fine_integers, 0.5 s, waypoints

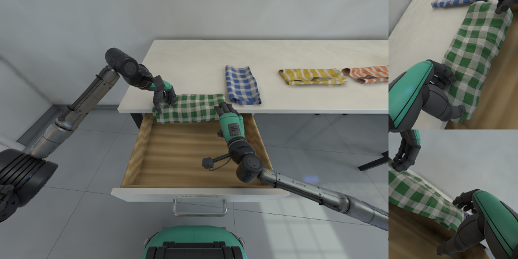R 545 -95 775, 75 11 -66, 65 10 75, 89, tips 15 -5 124, 21 99 126, 4 99 126, -13 100 122, -27 96 106. L 600 114 799, -6 4 -100, -82 56 7, 52, tips 15 -13 125, 21 -80 125, 4 -80 125, -13 -81 122, -27 -83 110. Base. Head 0 35. Camera 208 0 1152, 62 0 -79, 0 -100 0
54511,-9477,77526,16018,18566,8411,8918,1499,-541,12444,2073,9870,12555,386,9883,12552,-1285,9956,12208,-2692,9600,10648,60042,11358,79854,14463,-27465,-996,5195,1518,-1334,12467,2084,-8025,12536,386,-8033,12522,-1269,-8079,12192,-2736,-8285,10957,0,0,0,-14,6179

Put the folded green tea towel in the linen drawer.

58175,-9450,76149,15436,17868,9188,8930,1506,-561,12446,2066,9882,12561,392,9928,12548,-1280,9997,12202,-2758,9926,10487,59987,11383,79359,14397,-27390,-1158,5298,1512,-1349,12468,2099,-8053,12558,394,-8151,12549,-1266,-8096,12194,-2733,-8281,10958,3,-3,0,-14,6181
